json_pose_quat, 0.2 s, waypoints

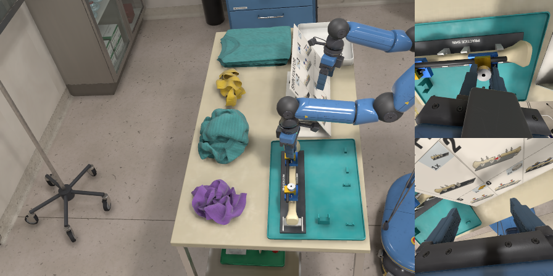R 526 27 218, 18 14 -97, -12 -98 -16, 94. L 581 342 133, 0 -1 -100, -1 -100 1, 26. Base. Camera 216 1498 1504, 36 -60 -71, -92 -36 -17
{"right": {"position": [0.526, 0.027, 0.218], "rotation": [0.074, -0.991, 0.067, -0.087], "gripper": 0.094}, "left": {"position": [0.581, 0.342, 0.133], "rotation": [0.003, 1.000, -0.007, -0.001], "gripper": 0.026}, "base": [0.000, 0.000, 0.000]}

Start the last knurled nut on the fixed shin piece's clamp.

{"left": {"position": [0.581, 0.342, 0.129], "rotation": [0.003, 1.000, -0.021, -0.001], "gripper": 0.000}}
